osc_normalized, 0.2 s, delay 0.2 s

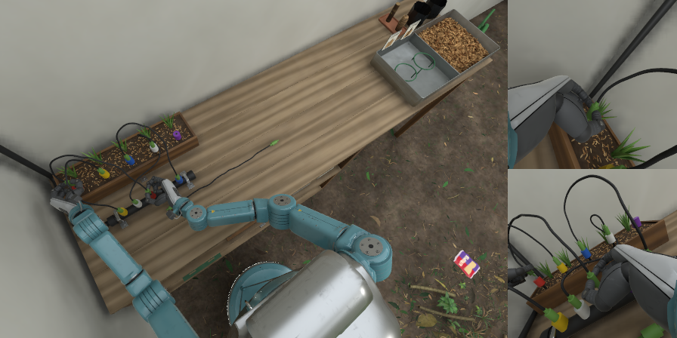R 650 185 91, 52 81 -29, 85 -53 2, 2, tips 18 35 106, 18 59 107, 7 46 62. L 791 363 148, 85 -41 -33, -37 -91 17, 3, tips 21 -33 107, 19 -57 107, 7 -45 63. Base. Camera 241 79 1047, 26 -26 -93, -56 -82 7

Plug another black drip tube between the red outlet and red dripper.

[0.000, 0.000, 0.000, 0.000, 0.000, 0.000, 1.00, 0.000, 0.000, 0.000, 0.000, 0.000, 0.000, 0.000, 0.000, 0.000, 0.002, 0.005, -0.004, 0.153, -0.081, 0.000, 1.00, 0.000, 0.000, 0.000, 0.000, 0.000, 0.000, 0.000, 0.000, 0.000, 0.000, 0.000, 0.000]
